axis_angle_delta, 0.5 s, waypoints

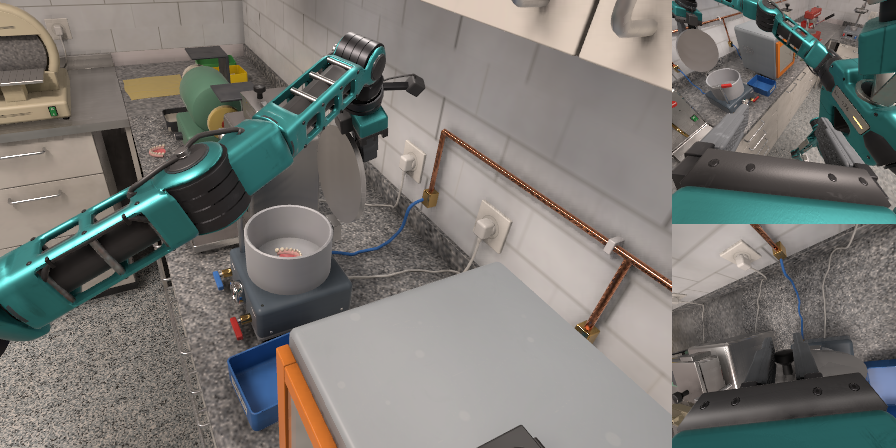R 615 -518 330, 47 1 -88, -67 -65 -36, 27. L 312 81 434, -24 -86 -45, -94 32 -12, 94. Camera -110 -690 706, 77 23 -60, 33 -94 6

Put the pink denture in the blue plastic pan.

right gripper: 4.0
left position: 0.0 0.0 0.0
